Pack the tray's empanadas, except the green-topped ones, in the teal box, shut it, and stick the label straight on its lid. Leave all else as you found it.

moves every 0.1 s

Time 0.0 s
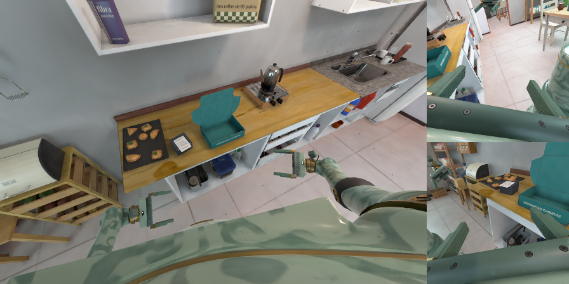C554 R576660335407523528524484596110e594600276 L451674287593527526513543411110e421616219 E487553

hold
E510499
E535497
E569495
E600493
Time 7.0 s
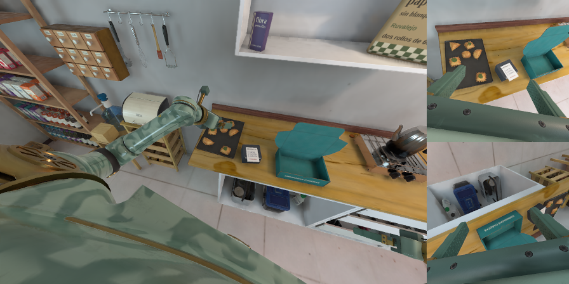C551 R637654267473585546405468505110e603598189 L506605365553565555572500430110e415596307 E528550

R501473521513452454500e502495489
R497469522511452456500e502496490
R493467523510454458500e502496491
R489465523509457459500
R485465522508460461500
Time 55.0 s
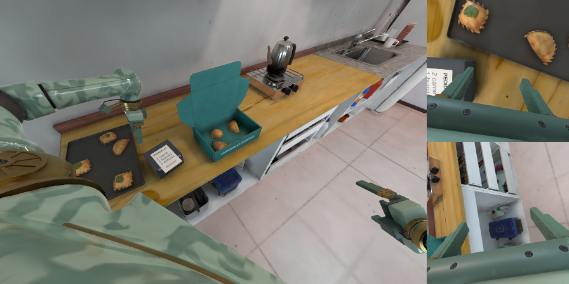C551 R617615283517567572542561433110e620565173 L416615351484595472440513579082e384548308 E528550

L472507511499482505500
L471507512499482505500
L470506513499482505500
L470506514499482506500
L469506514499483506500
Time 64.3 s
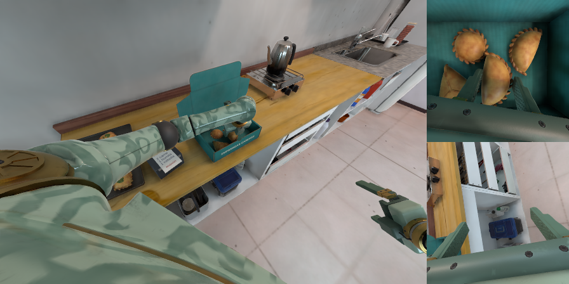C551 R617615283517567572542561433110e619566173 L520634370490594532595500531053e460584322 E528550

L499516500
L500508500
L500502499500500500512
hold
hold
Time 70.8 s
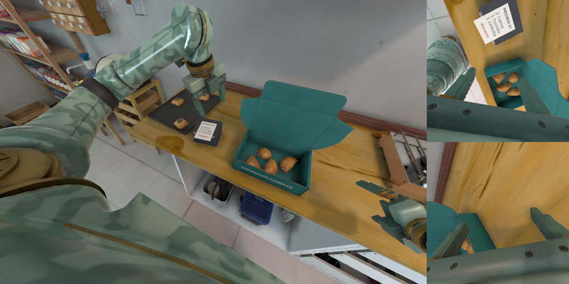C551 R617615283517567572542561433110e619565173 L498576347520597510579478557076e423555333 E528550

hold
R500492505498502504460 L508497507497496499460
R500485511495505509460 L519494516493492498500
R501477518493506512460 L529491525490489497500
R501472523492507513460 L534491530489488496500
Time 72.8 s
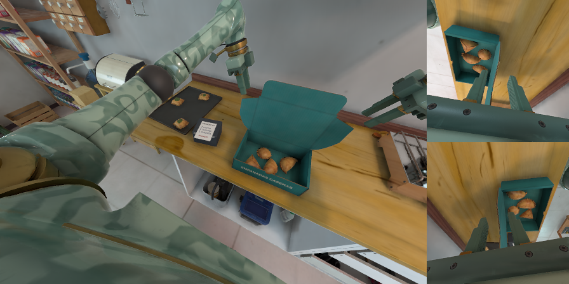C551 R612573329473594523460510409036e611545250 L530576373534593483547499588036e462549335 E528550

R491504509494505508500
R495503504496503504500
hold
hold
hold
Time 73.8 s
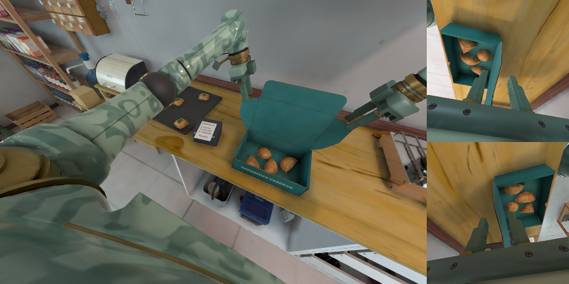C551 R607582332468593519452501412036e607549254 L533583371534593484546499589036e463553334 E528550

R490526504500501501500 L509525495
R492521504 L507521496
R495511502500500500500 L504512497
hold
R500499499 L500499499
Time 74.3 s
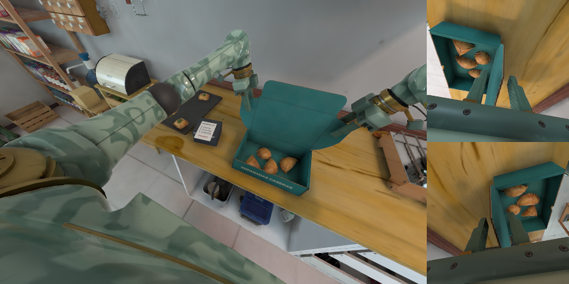C551 R603591334467593519452501412036e606554254 L536592369534593484546499589036e464558332 E528550

R500499499500500500464 L500499499500500500464
hold
hold
hold
R499500499500501500500 L499499500500499500500
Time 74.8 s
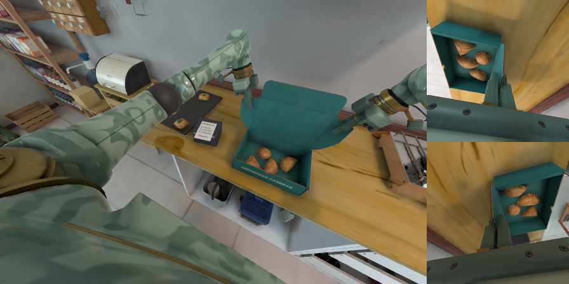C551 R604591334468593519452501412002e606554254 L536592369533593483546499589002e465558333 E528550

R499500498500506500500 L499499499501494499500
R498500498500511500500 L499499498501489499500
R498500497500515500500 L499498497500485499500
R497499496500517500500 L499498496500482499500
R497499496499519500500 L499498496500481499500
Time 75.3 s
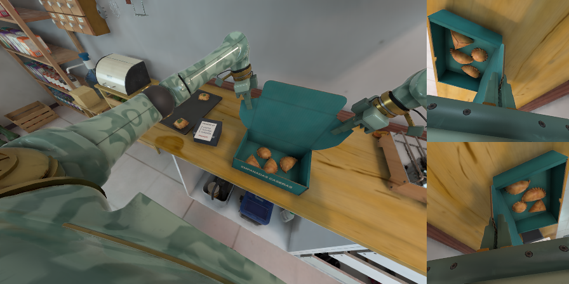C551 R603591333472593525437502422002e610557248 L536592368536593490530499596002e459561333 E528550

R497500496499519500500 L499499495500481499500
R497500497499519500500 L499499495500481499500
R497500497499519500500 L500498496500481499500
R496500497499519500500 L500498496500481499500
R496500497499519500500 L500498496500481499500
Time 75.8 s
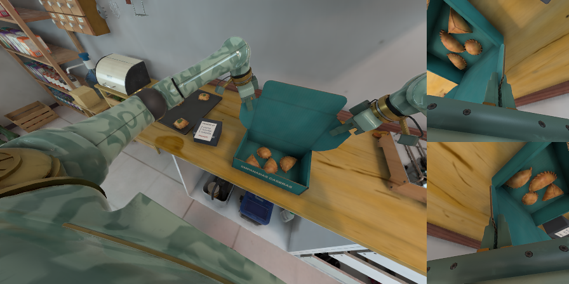C551 R601591332483592535413502452002e614558242 L535592366537593504491499600002e453563333 E528550

R496500497499519500500 L501498495500481499500
R496500497499519500500 L501498495500481499500
R496500498498519500500 L501498496500481499500
R496500498498519500500 L502498496500481499500
R496500499499519500500 L502498496500481499500
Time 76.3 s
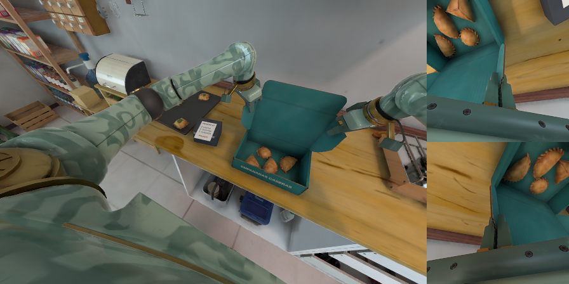C551 R599591331495592539401501485002e615557240 L536592364534593517457499590002e452562334 E528550

R496500499499519500500 L502498496500481499500
R496500499499518500500 L503498496500482499500
R496500499499518500500 L503498496500482499500
R495500500499519500500 L503498496500481499500
R495500500499519500500 L503498497500481499500
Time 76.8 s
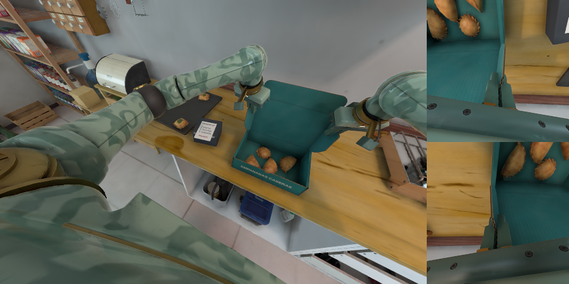C551 R598591331508592538402500520002e615555242 L537592362526593527429499570002e455560334 E528550

R495500500499518500500 L503499497500481498500
R495500500499518500500 L503499497501482498500
R494500498502518499500 L502499494503482497500
R493501495505517498500 L501499492505483496500
R492504490509513496500 L498501488509487493500
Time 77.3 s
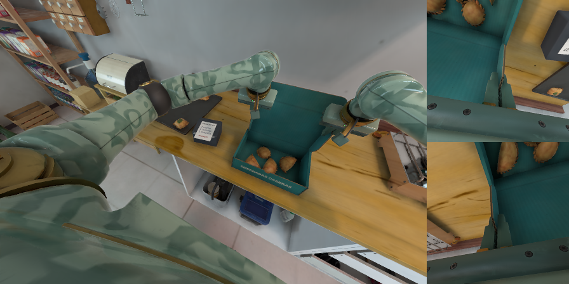C551 R595591330522590538414499551002e613554245 L538593360517591538409500542002e458558334 E528550

R491505487512508494500 L495503484513491492500e488514498
R490508484515504493500 L493505482515495490500
R491509483515502492500 L493506482516498490500
R491511483516500492500 L493508483516500491500
R491513484516500491500 L493509483517501490500
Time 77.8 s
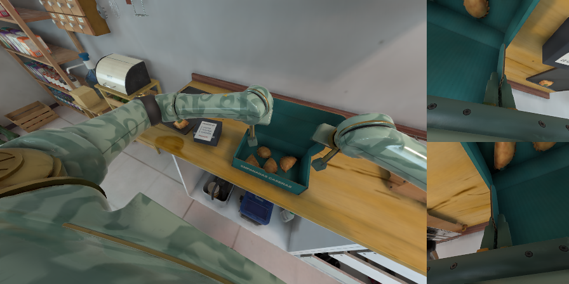C551 R591595323536573558418494558002e617561236 L535596353526573563406504534002e451567332 E528550

R492514485516500491500 L493510484517501490500
R492515486515500491500 L493511484516501490500
R493516487515500492500 L494513485516501490500
R494517487516500491500 L494514485517501490500e491518491
R494518488516500491500 L495514486517501490500
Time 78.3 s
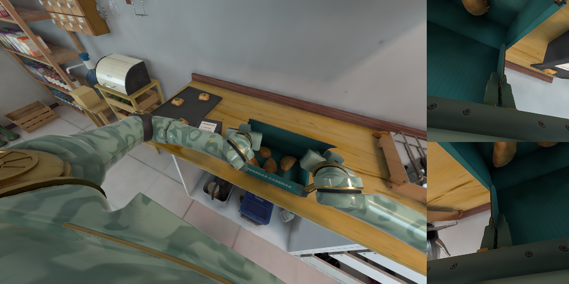C551 R587602316546545577417490555002e616573227 L531604346535546582407508536002e445578327 E528550

R495518489515500491500 L496515488516501490500
R496516492513500493500e493516493 L497514490514501492500
R496513494510500494500e494512497 L497511492511501494500
R497508497506500497500 L499506495507501496500
R499504499 L500502497
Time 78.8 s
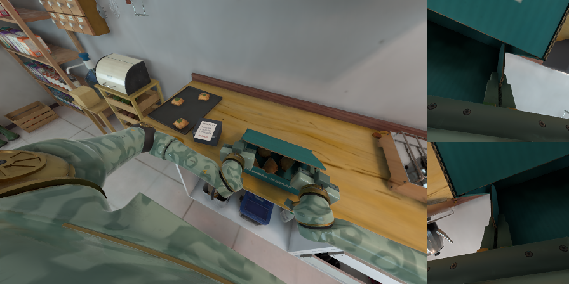C551 R585609312550521584416488553002e613581223 L529610342539522589408511538002e443586323 E528550

hold
hold
R499501500499500500518
hold
hold
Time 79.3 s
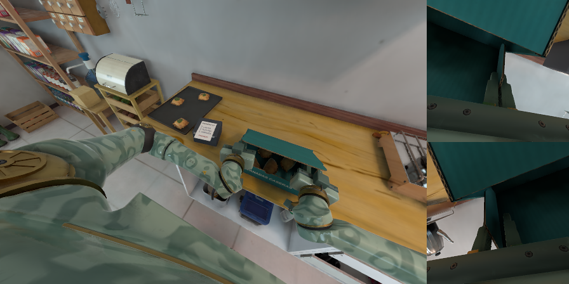C551 R585609312550521584416488553020e613581223 L529610341540522589408511538002e443586323 E528550

R500500500
R499499497498499497500
R498498492496497493500
R494495482496495492500
R488492471497496494500e505499486
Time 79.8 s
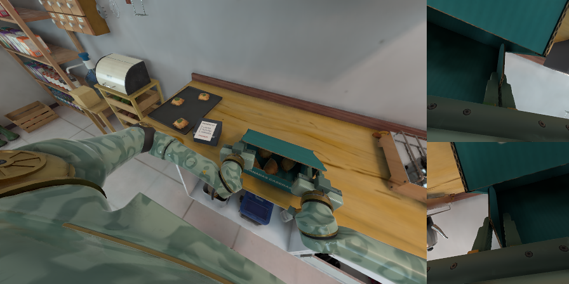C551 R583608306547521585413498549020e615580221 L529610341540522589408511539002e443585323 E528550

R489490469497495495500e508494484
R499489478495491492500
R508489488493488490500
R512489493492487489500
R512488496491487490500
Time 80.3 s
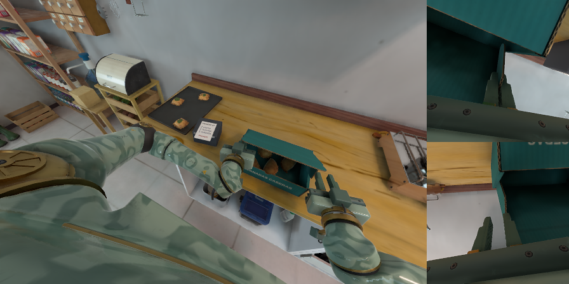C551 R584602298534525590406517531020e622569212 L529610341540522589408511539002e443585323 E528550

R512487499490488490500
R513487503489488490500
R514486507488489491500e509463488
R513484510488489491500e506464493
R510483512488490491500
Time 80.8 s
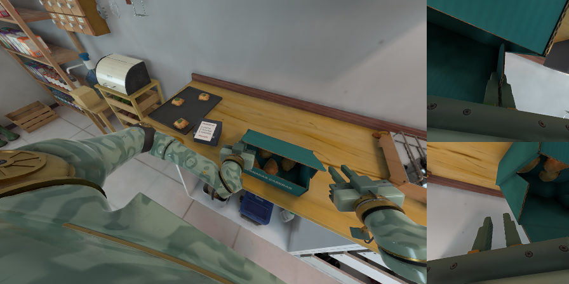C551 R590596300522538590407535507020e628550204 L529610341540522589408511539002e443585323 E528550

R504483513489489491500
R497484512490488490500
R490485511492487489500
R485486509494487488500
R480487509495487488500
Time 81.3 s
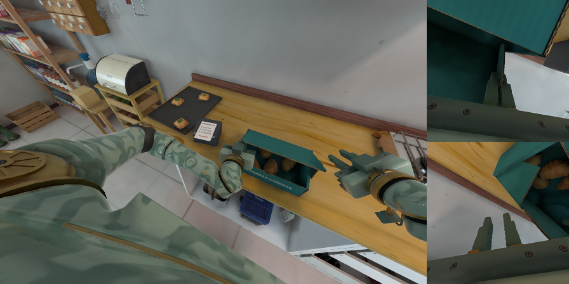C551 R587587307510551586418553478020e628538208 L529610341540522589408511539002e443585323 E528550

R477488508496486488500e495479521
R475488508496486488500e495479521
R473487507497486489500e493479520
R472487507497486489500
R473489507497486488500
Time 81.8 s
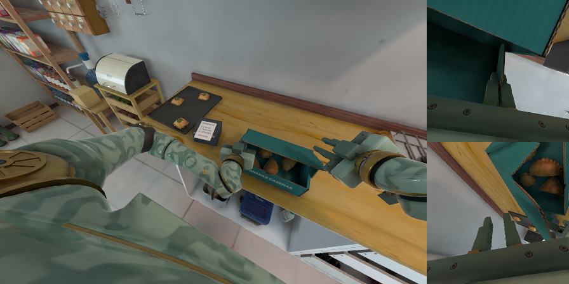C551 R574581311500555584438565457020e625526219 L529610341540522589408511539002e443585323 E528550

R473489507497485488500
R472489505497485489500
R470490504498486489500
R468492503499485489500
R466495501500485489500
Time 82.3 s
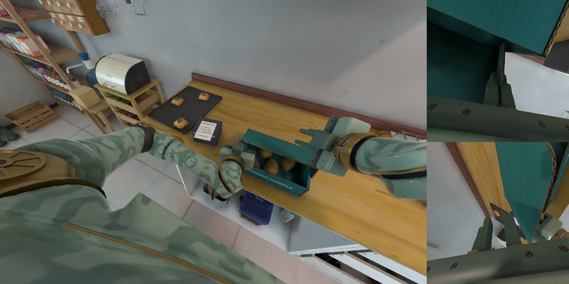C551 R557575314489560579470574440020e618514231 L529610341540522589408511539002e443585323 E528550

R464497498501485489500e481483523
R461498496501485489500
R459500495502485490500
R459504496503485490500
R460508498503484490500
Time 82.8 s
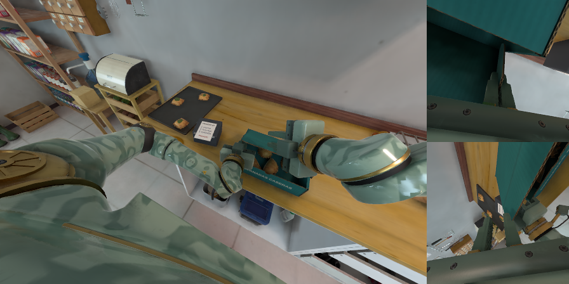C551 R536577313480561577503579438020e607509244 L529610341540522589408511539002e443585323 E528550

R464512501502485491500
R471515504502488492500
R482512505502492495500
R492506502
R499501500500499500500
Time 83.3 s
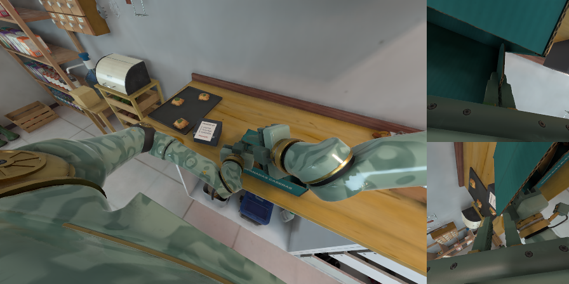C551 R526582315474561575520579442020e599511255 L529610341540522589408511539002e443585323 E528550

hold
hold
R501504501500504500500
R502509502500507500500
R503511505500506500500
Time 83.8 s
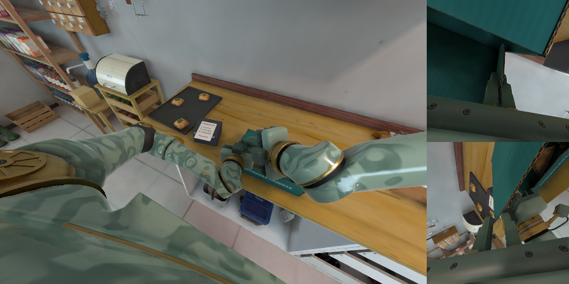C551 R526585316478561576517579441020e598513256 L529610341540522589408511539002e443585323 E528550

R504510507500504500500e496506506
R506509508
R506507508500501500500 L500499499501500499518
R504504505
hold
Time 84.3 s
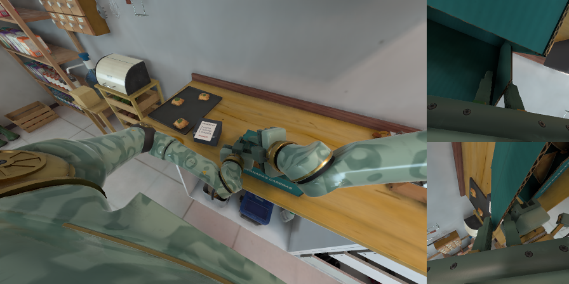C551 R529589319480561576515579440020e597516258 L529610341540521589408511539020e443585323 E528550

hold
L500500499500501500500
L499499497501505502500
L497498494503509505500
L493497489504511506500
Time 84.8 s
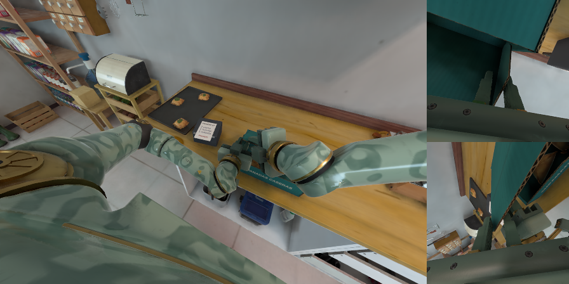C551 R529589319480561576515579440020e597516258 L528610340547521586412506547020e441583325 E528550

L488495484503512505500e482483508
L480493482500510504500e477483506
L473492485497508502500e470481504
L470494500494510501500e458465506
L470495516491512501500
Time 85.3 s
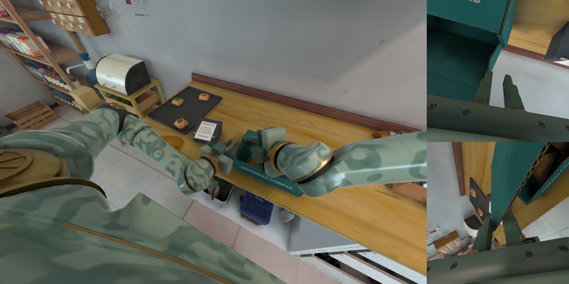C551 R529589319480561576515579440020e597516258 L516607336562527574422505563020e426571329 E528550

L477497524488511501500
L487498525485509501500
L498500524483505500500
L507501522482501500480e497475504
L512501521481499500500
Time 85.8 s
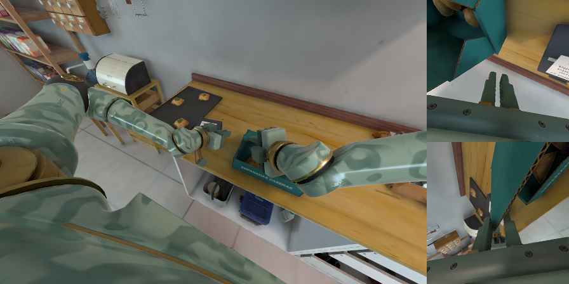C551 R529589319481561576515579440020e597516258 L513606349568546557428525565000e411551329 E528550

L514501520481498499500
L514502520481498499500
L515502519482498500500
L515501519482497500500
L515502519482497500500
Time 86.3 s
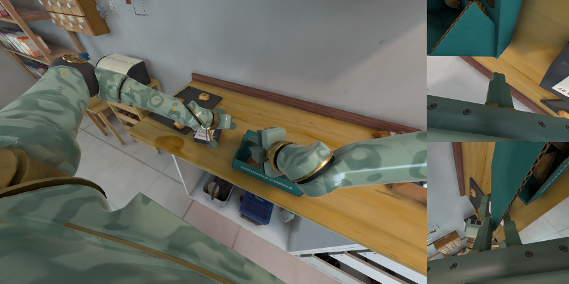C551 R529589319481561576515579440020e597516258 L521607359566562542426546549000e418543333 E528550

L516504518482496500500e530476509
L519505517482496501500e537475509
L521507515482495502500e540477507
L523510514483493503500e543483505
L527512512485491504500e546496504
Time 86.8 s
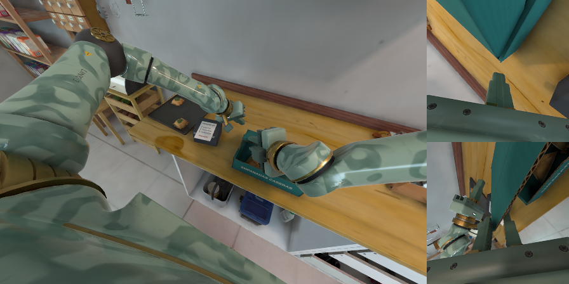C551 R529589319481561576515579440020e597516258 L532611368562574526421557524000e438531336 E528550

L530515510485490505500e544511503
L532518508485490506500e542519500
L532519506485490507500
L533519505486490507500
L532519505487490507500
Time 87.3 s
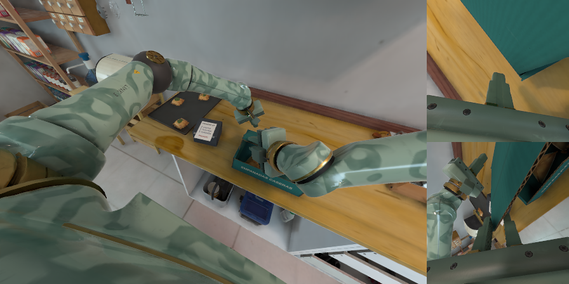C551 R529589319481561576515579440020e597516258 L548619372550585516414551498000e462541335 E528550

L527516504488491506500
L521513502490493505500
L511508501495496503500
L503503500
L499500500500499500500
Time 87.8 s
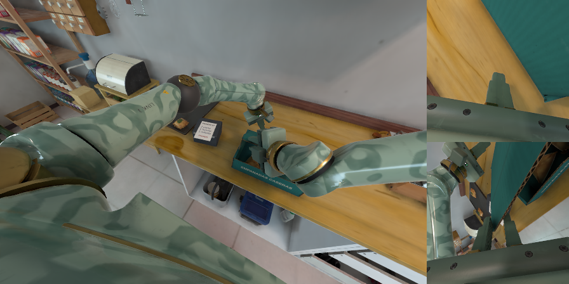C551 R529589319481561576515579440020e597516258 L558625373543590508412543483000e479552328 E528550

hold
hold
hold
L499499500
hold
R499499499
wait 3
L489499501500495500500
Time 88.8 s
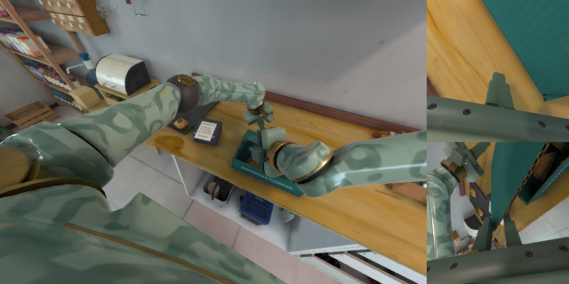C551 R528588319481561576515579440020e597516258 L558625373543590508412543482000e479552328 E528550

L479500501500491500500
L480505494500493499500
R499501498500499499500 L488510486500497499500
R497507493501495497500 L495507488
R495514488502491495500
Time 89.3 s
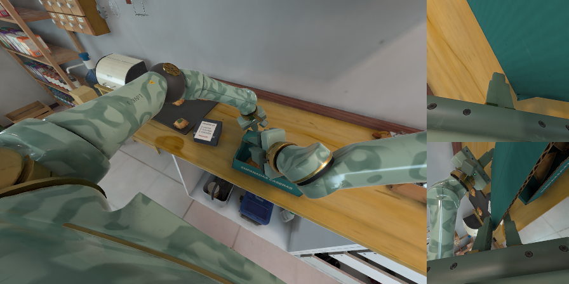C551 R528590318479561576518579441020e597517258 L550627370542590513414544474000e470547333 E528550

R493521484502488494500
R492527482502488492500
R492532483503490492500
R493535486503492492500
R495537489502493492500e492526511
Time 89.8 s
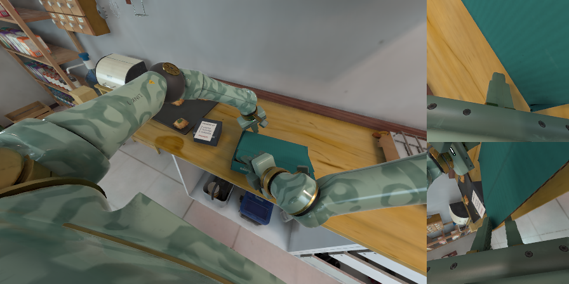C551 R524605310473560575538578451023e597530262 L550627370542590513414544474000e470547333 E528550

R496535491502493492500
R499525494502492490500e493515506
R501513498503491487500e496508503
R503501503503490486506e499498500
R505493506503490486500e502489498 L499500500
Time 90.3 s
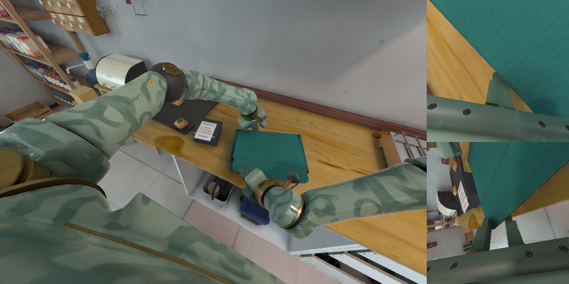C551 R524615308473561575558572462024e596538264 L550627370542590513414544474000e470547333 E528550

R506484510503494490500e499479499
R507479514502497494504e496473499
R508477519501500496500e497470498
R509479521500502497500
R508488518
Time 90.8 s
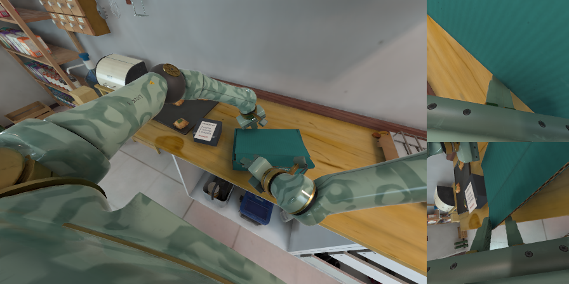C551 R526605312474561574565568467023e597527262 L550627372542590513414544474000e470547333 E528550

R505497513501501497506
R503501509
hold
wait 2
R502500506
R501500504 L500500495
